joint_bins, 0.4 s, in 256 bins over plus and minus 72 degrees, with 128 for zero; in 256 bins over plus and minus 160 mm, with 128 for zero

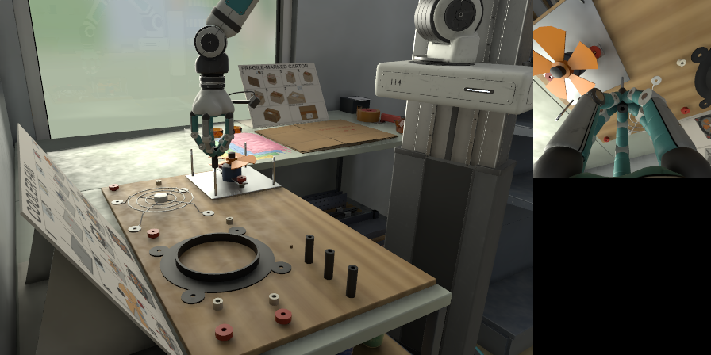R joints 42 41 102 0 36 -37, 460 -357 961, 0 0 -100, 100 -9 0, 11, tips 0 -13 146, 13 -4 146, 8 11 146, -7 11 146, -12 -4 147. Torso joints 809. Base. Camera 1072 445 1243, -66 -67 -33, -71 70 1

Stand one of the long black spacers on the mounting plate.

128 133 127 128 125 128 0 128 128 128 128 128 128 128 128 128 128 128 128 128 128 128 128 128 128 128
